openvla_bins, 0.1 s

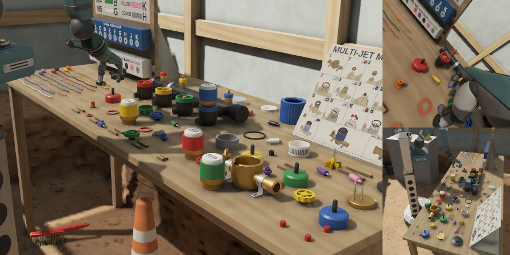R -270 -143 1694, 0 95 32, 67 -23 70, 30, tips 16 16 107, 16 78 107, 6 44 74. Base. Camera 504, 1 -95 -32

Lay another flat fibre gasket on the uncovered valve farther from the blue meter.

128 138 131 128 128 128 80 128 128 128 128 128 128 128 128 128 128 128 128
